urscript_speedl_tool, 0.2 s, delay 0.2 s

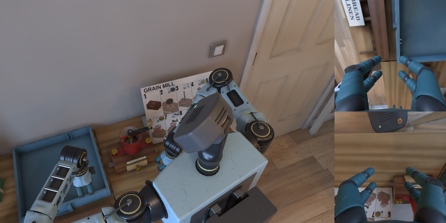R 28 1137 647, -8 98 18, -93 -1 -36, 65, tips 18 -41 131, 19 40 131, -19 40 131, -19 -41 131. L -289 1065 504, 0 100 0, -29 0 96, 36, tips 19 27 131, 19 -26 131, -19 -26 131, -19 26 131. Base. Camera 1274, 1 77 64, 100 -2 0

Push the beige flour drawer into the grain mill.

speedl(in_tool([-0.001, 0.000, -0.002, 0.00, 0.00, 0.00]), a=5) # right
rq_move(108) # right
set_thumb([0.000, 0.000, 0.000]) # right
set_index([0.000, 0.000, 0.000]) # right
set_middle([0.000, 0.000, 0.000]) # right
set_ring([0.000, 0.000, 0.000]) # right
speedl(in_tool([0.001, 0.001, 0.001, 0.00, 0.00, 0.00]), a=5) # left
rq_move(171) # left
set_thumb([0.000, 0.000, 0.000]) # left
set_index([0.000, 0.000, 0.000]) # left
set_middle([0.000, 0.000, 0.000]) # left
set_ring([0.000, 0.000, 0.000]) # left
set_base([0.000, 0.000, 0.00])
